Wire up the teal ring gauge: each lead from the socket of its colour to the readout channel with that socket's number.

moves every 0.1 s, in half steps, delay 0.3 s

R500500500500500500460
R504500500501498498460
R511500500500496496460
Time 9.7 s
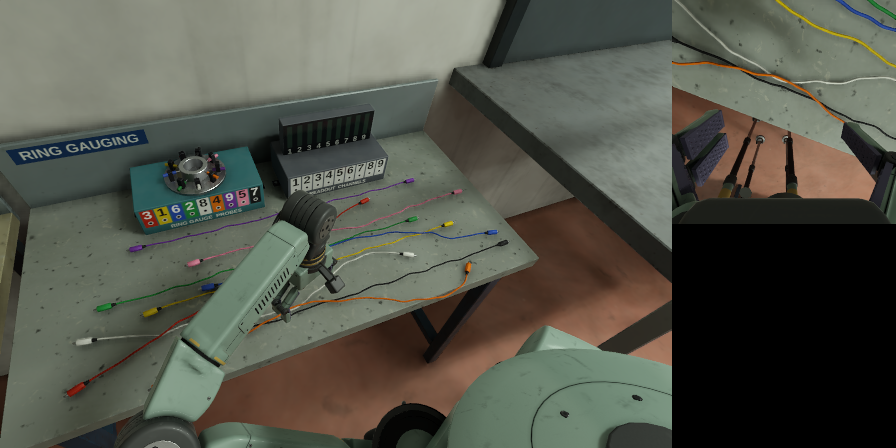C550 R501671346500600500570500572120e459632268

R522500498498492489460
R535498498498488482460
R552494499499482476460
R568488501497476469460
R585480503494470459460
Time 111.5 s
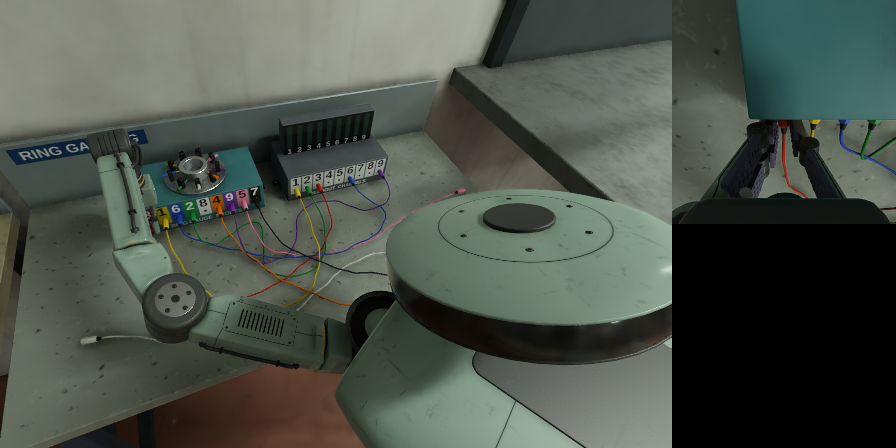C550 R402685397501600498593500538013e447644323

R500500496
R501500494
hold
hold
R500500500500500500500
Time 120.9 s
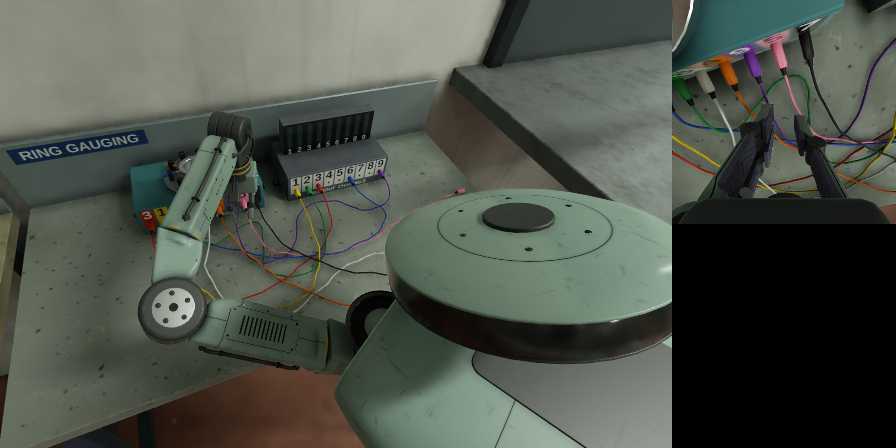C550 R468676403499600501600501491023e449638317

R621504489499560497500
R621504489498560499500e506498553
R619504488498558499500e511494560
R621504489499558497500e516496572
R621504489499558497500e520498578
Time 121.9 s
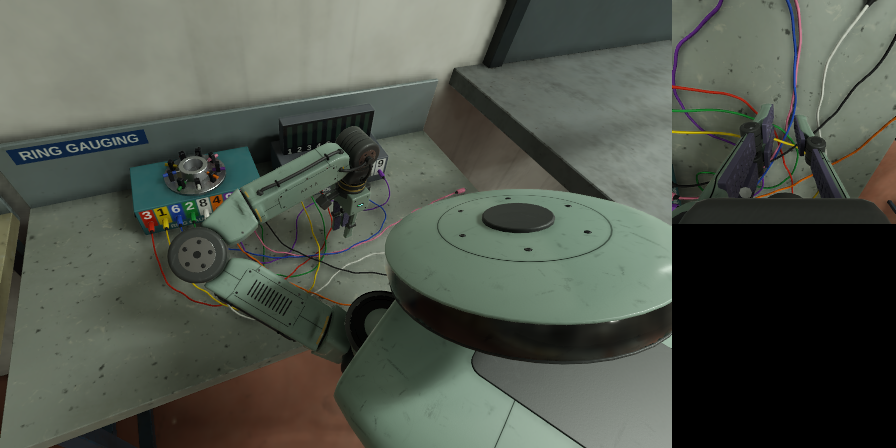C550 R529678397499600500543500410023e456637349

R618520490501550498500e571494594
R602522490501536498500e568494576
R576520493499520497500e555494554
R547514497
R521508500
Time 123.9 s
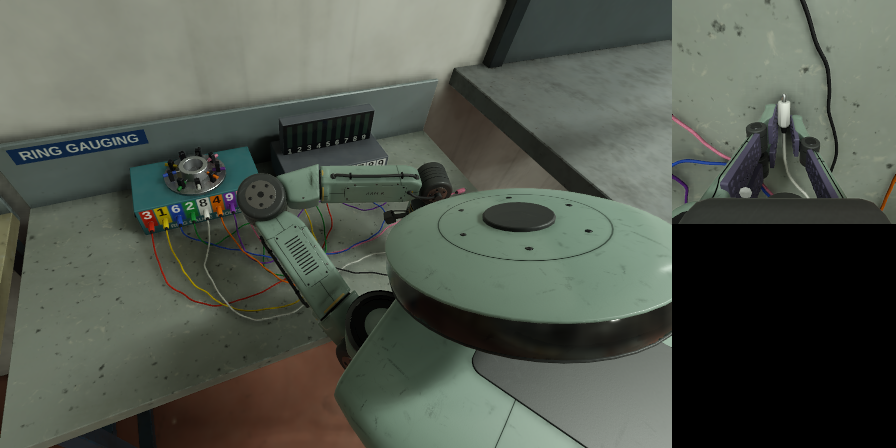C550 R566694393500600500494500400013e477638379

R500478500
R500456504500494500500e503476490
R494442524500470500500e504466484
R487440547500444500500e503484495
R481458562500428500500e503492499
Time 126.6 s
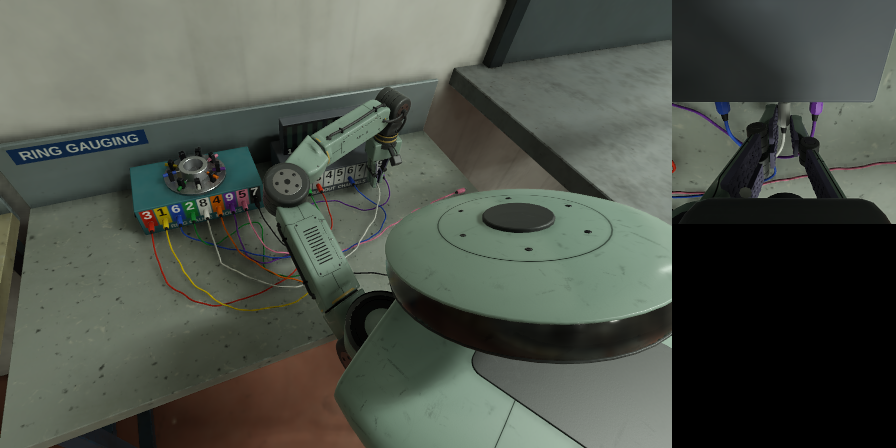C550 R549684453500600501592500538013e488638387

R492500519
R491500522
R492500523
R492502519
R498502508
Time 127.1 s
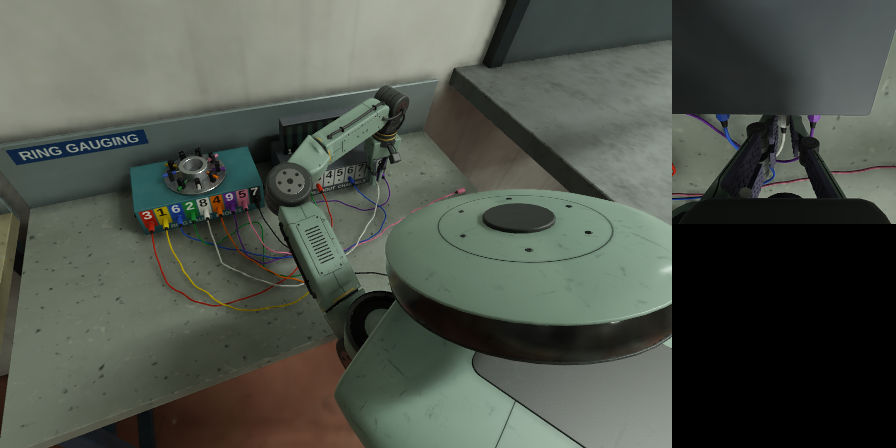C550 R548685455500600499592500539013e490639389

R501502498
R502502496
Re497494496
hold
hold
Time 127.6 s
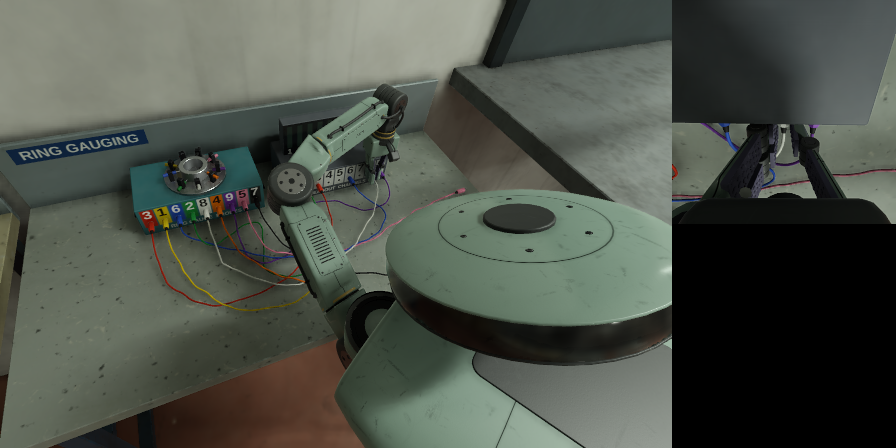C550 R547685456500600501592500539013e489639388

R501500498498500499510
hold
hold
hold
R501496498
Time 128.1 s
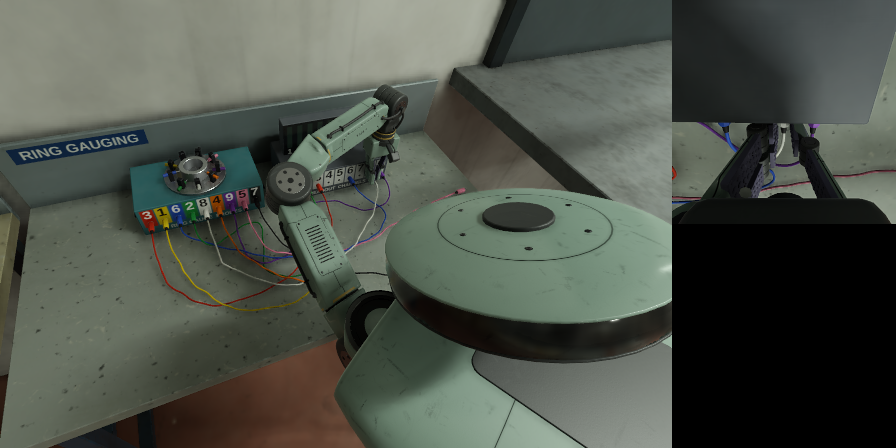C550 R547685456500600500592500539014e489638388

R503478495
R509460487500502500500
R538456470500512500500
R570462453500524500500e522476500
R591478446500540500500e531484510
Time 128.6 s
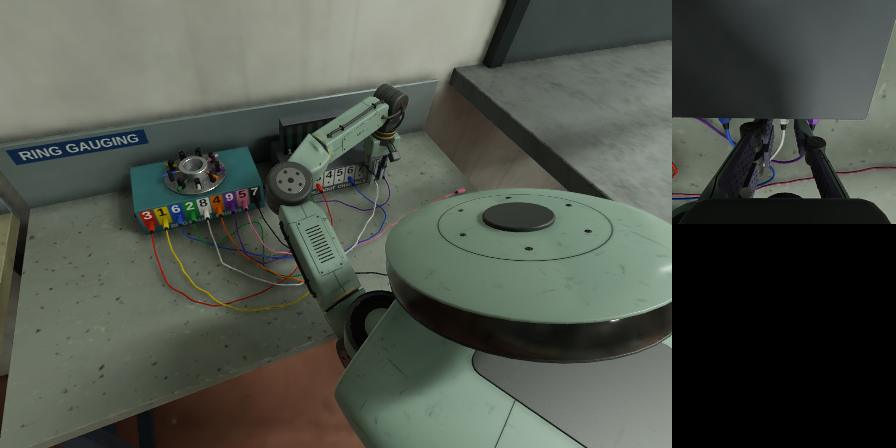C550 R548682455500600500592500539023e490637388

R597496445500550500500e535494516
R601504445500556500500e542506524
R601504445500558500500e548506525
R603504446498558499500e554506526
R601506445498556499500e559506524
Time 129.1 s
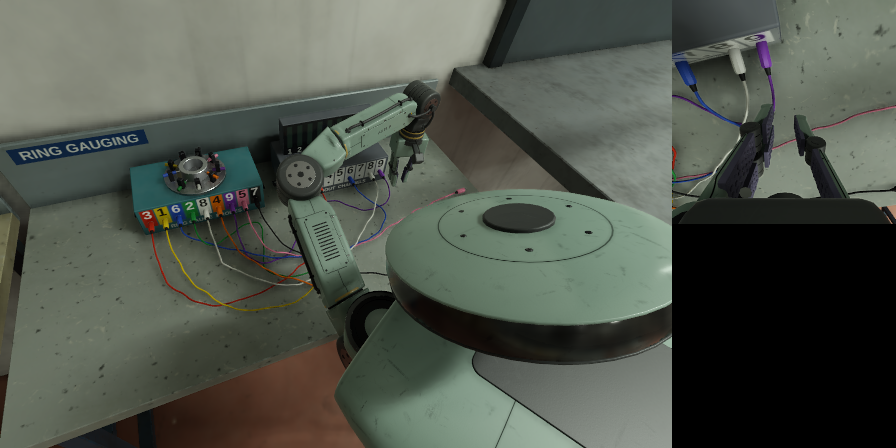C550 R569676442500600501600500507023e498634391

R599506446500556500500e564508525
R600504447500556500500e569510523
R602504447498556499500e576506519
R603506446498556499500e580506515
R599506446501556498500e581510513
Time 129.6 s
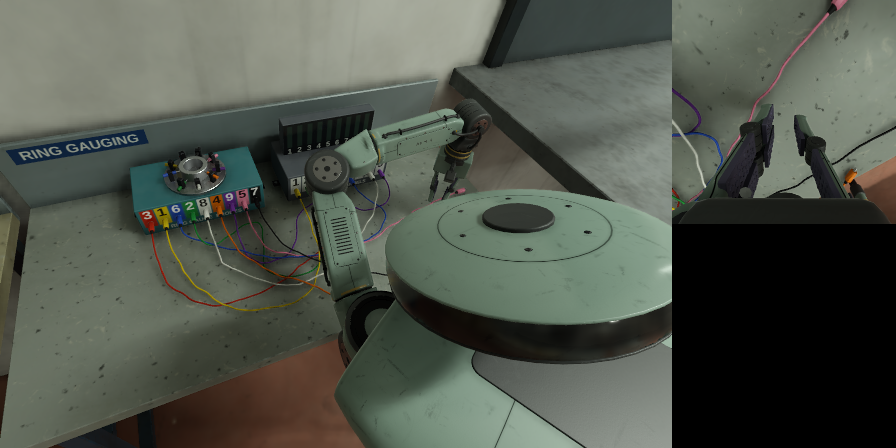C550 R596677428500600500589500455023e515635398

R599508446501554498500e583512510
R597516449500550500500e586512504
R594522450500546500500e586514500
R576522459499532497500e566514499
R551518472499514497500
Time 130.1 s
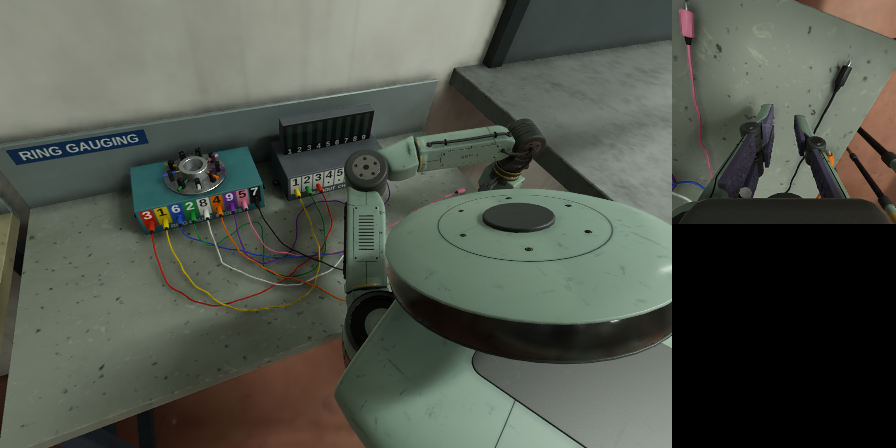C550 R623679413500600500556500417023e538638401

R525510486
R509504496
hold
hold
R497522501502502501500
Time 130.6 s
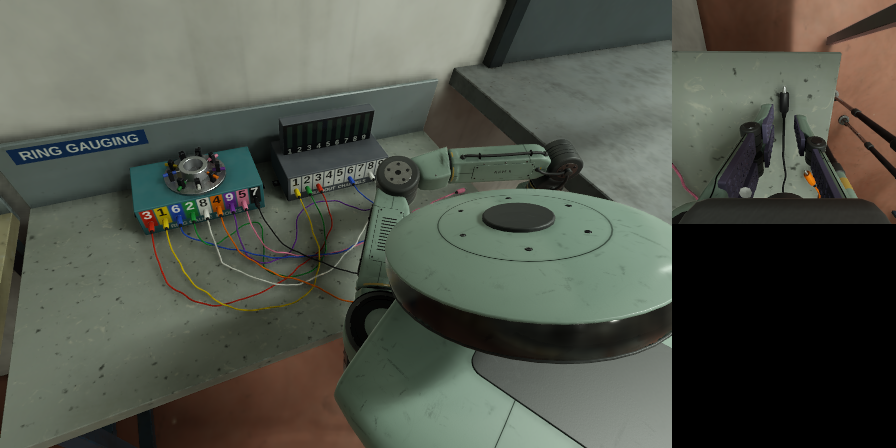C550 R638683405500600500538500408023e549640400

R496542500
R497550501
R498542499500500500477
R500526500
hold
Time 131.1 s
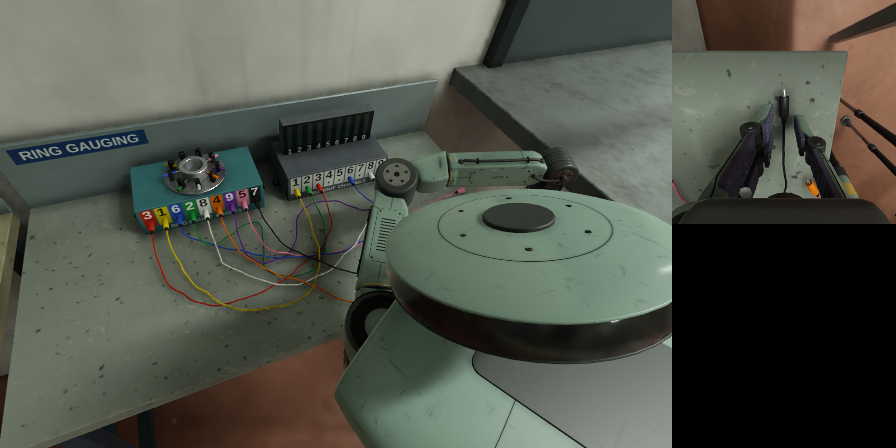C550 R637690405500600500537500407023e548644401

R500500500
hold
hold
R500496500e499490497
R500476500
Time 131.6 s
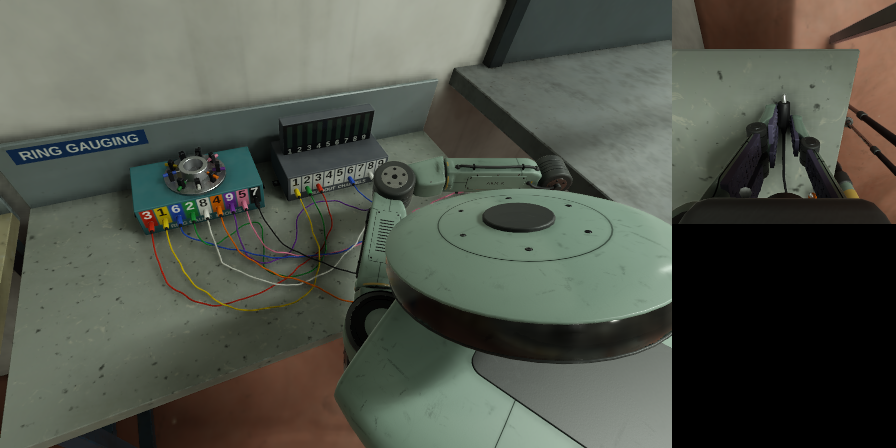C550 R637693405500600500537500407013e548646402

R492454503500498500500
R462438516500484500500
R428438530500468500500e435464495
R401458538500454500500e408470495
R386480544500444500500e395482494
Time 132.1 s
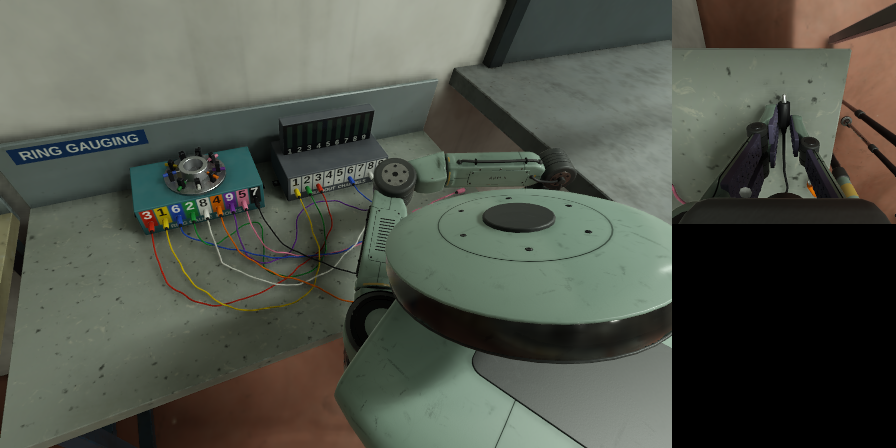C550 R634685406500600501542501409013e545641401

R385494548497442501500e395492490
R385498546497442501500e400492484
R385498546499440502500e403492478
R385496546502440501500e408492472
R385496548500440500500e411492467
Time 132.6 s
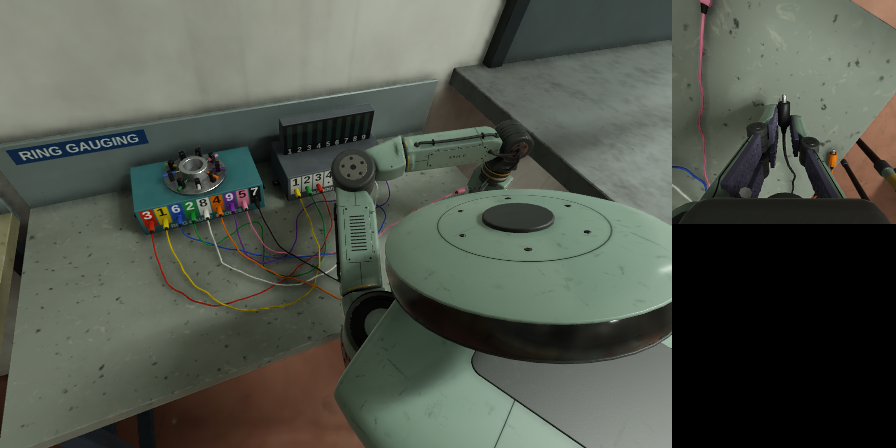C550 R605679418501600500580500440013e518636398

R385496548499442502500e419494464
R385496546499442502500e427492462
R383496547499440502500e431494459
R383496547500440500500e437494460
R387498547500444500500e446500465
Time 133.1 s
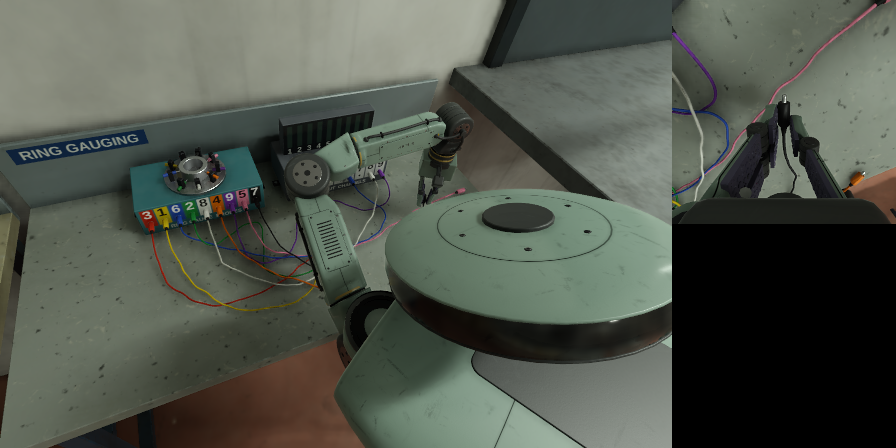C550 R574678431500600500600500491013e495634390

R392512554502454501500e458506473
R406526559501468503500e472514485
R441532548499484502500e488520501
R470532536e500518509
R492520520502502501500
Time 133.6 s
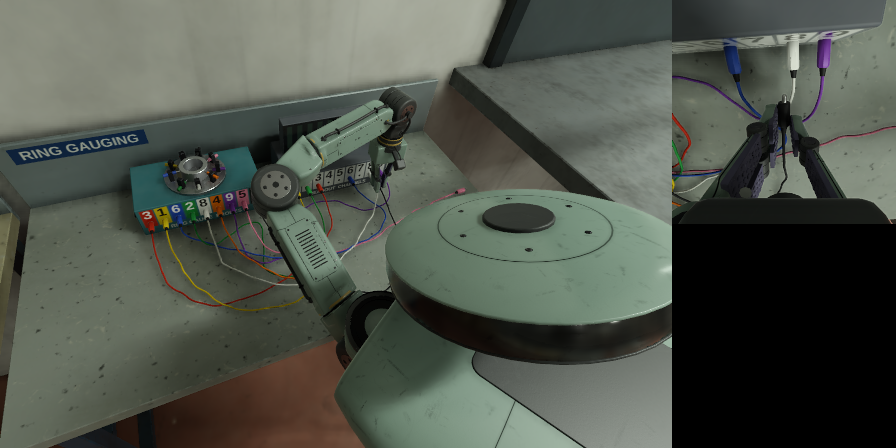C550 R545680444500600500593500536013e482635382

hold
R503500499
hold
hold
hold
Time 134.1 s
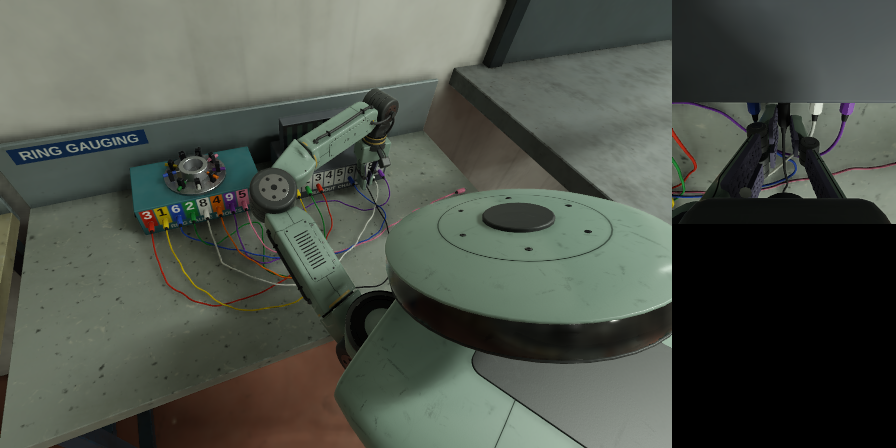C550 R541684449500600500593500538013e481638383

hold
R502500501
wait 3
R498500504500498500500
R498502508
R495502513500498500500
R494502515
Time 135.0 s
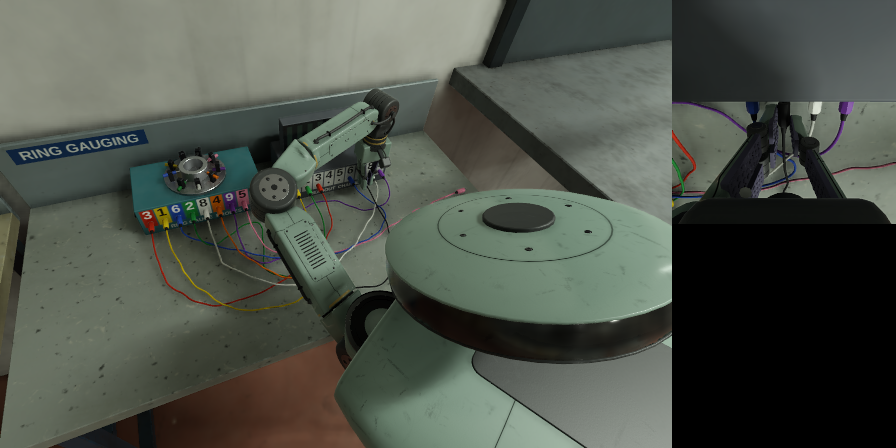C550 R541684449500600500593500538013e482638383

R492500516
R492500520
R491500522
R492500519
R496500507
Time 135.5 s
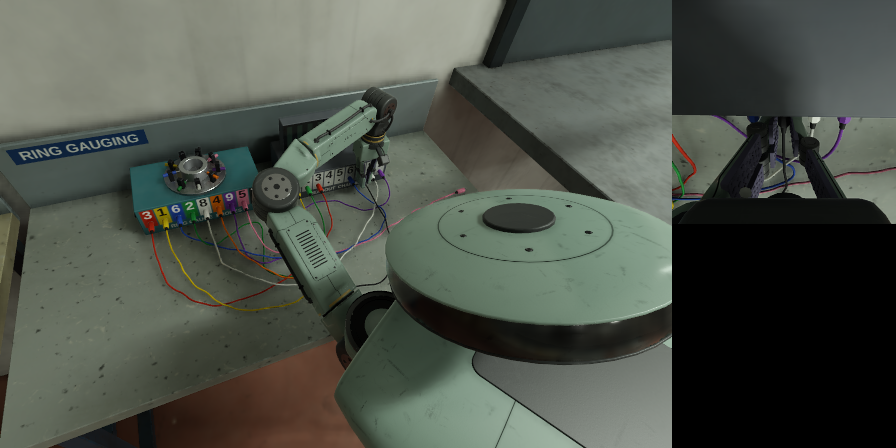C550 R540685452500600499592500539013e483639384

R501500498
R502500496
hold
R501500498
hold
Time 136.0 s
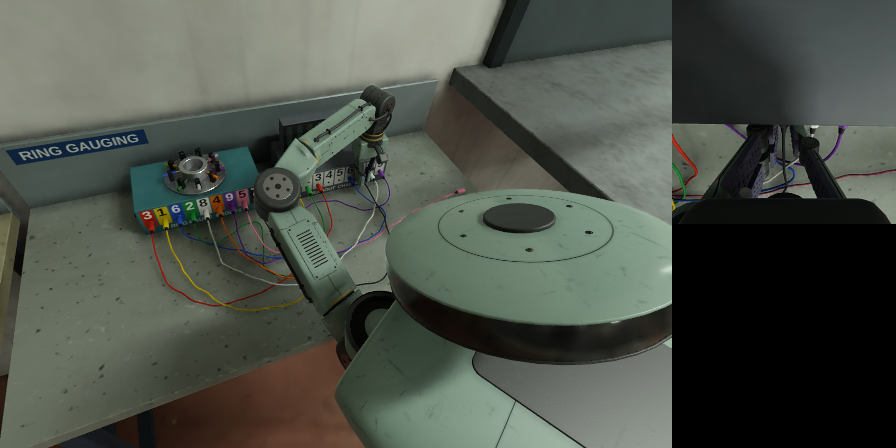C550 R539685453500600501592500539013e483639384

R501500498500500500510
hold
hold
hold
R500496500
R503476495
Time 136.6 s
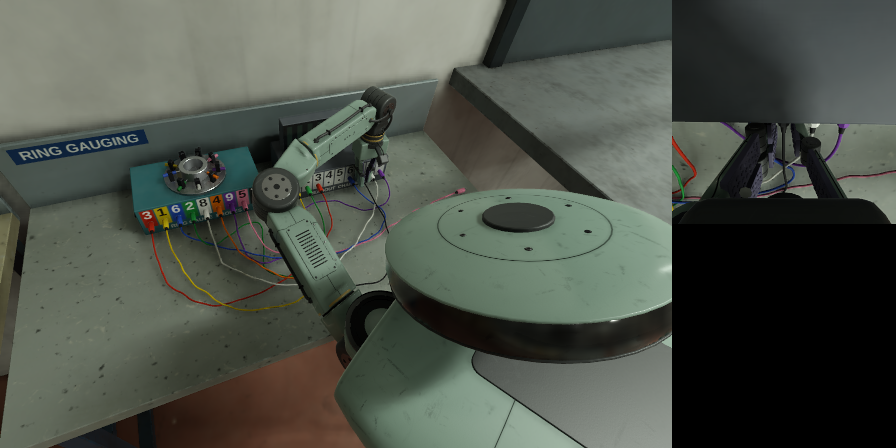C550 R540685453500600501592500539022e483639384

R513458489500504500500e511474497
R547454488500520500500e529474509
R582466494500540500500e552486530
R606484501500556500500e568500542
R612500507500564500500e575508546
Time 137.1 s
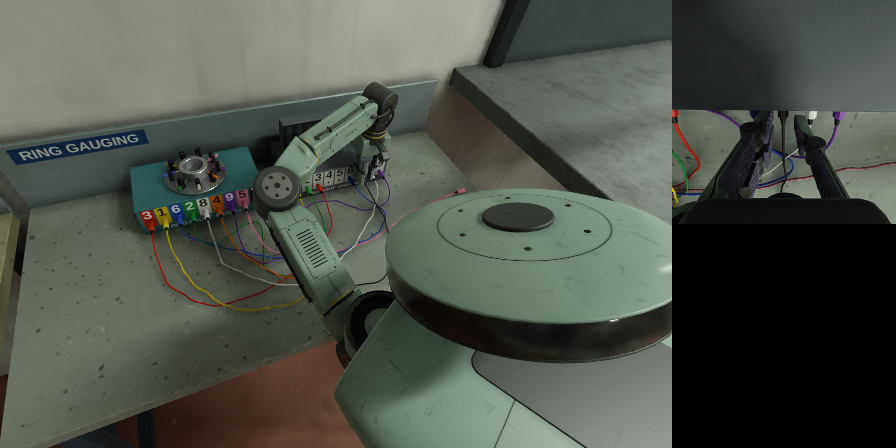C550 R542679451500600501593500536023e485635384

R613508509500568500500e582512545
R611506508500568500500e583512539
R612506507500570500500e590514536
R611508508500570500500e593512529
R611510508500568500500
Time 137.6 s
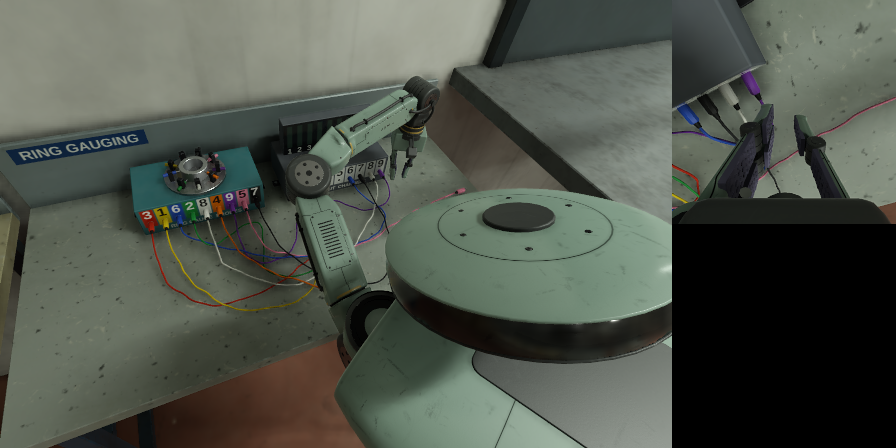C550 R570676452500600500598500482023e506637396

R613512509501570498500
R609518508501568498500
R606522508501564498500
R587522507503544499500
R563520506503522499500
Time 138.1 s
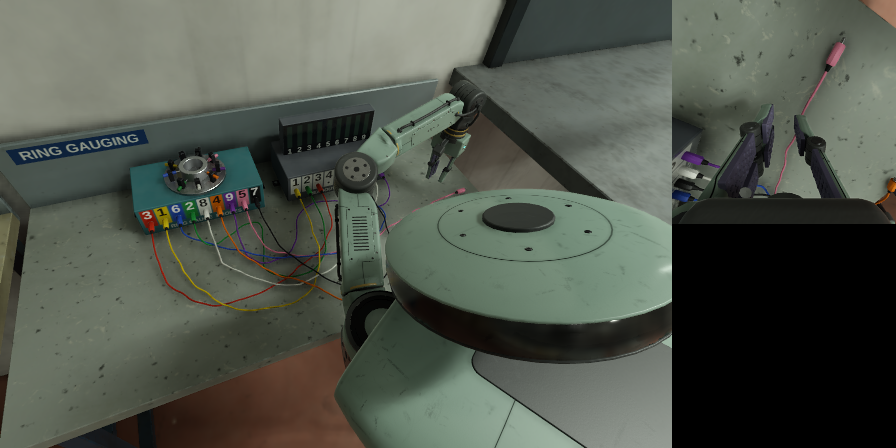C550 R603679455500600499563499422023e533641402

R532512503
hold
R499500502500500500500
hold
hold
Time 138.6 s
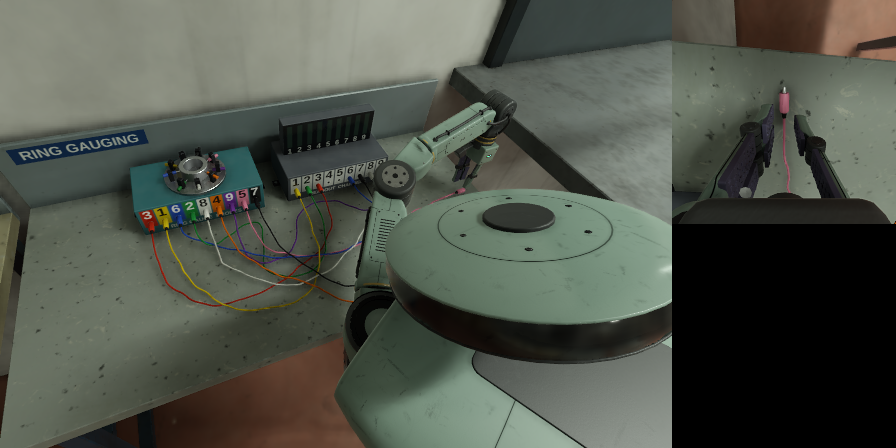C550 R617683456500600500545500411023e548644402

R499520497e487504502
R499542497503498499500e478512507
R498548499e480516508
R500542500500500500477
R500524500
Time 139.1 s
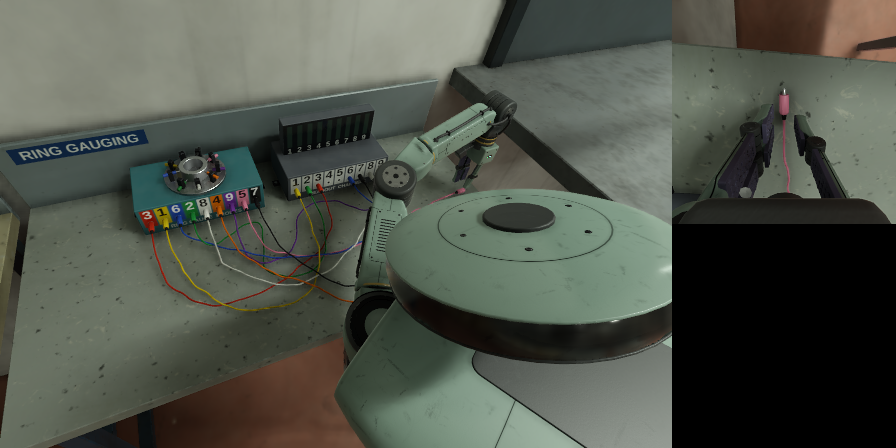C550 R617686455500600500545500411023e546646402

R500508500
hold
hold
hold
R500496500
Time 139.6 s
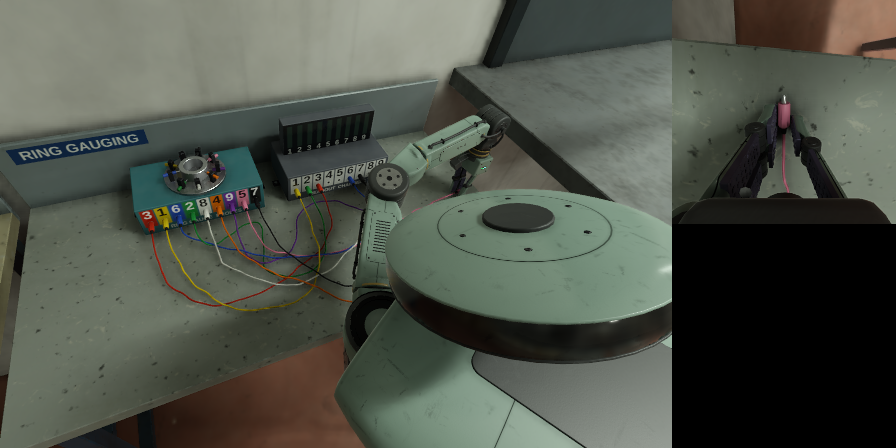C550 R617693455500600500545500411013e545648403

R500480500
R495458497500498500500
R468440492500486500500
R437436487500472500500
R411456480500458500500e408470495
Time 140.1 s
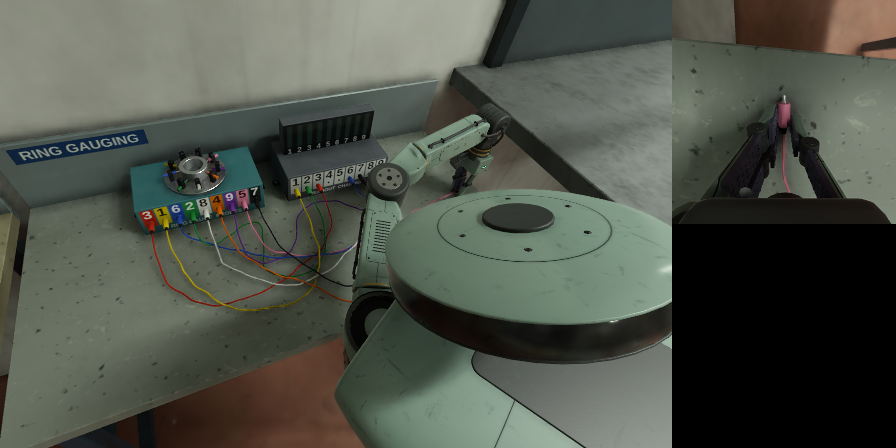C550 R617691455500600500545500411013e545646403

R397480477498448499500e389480492
R390494476498444499500e386486485
R388496477497442501500e390488476
R389496475497442501500e396490470
R389498475498442499500e398488462
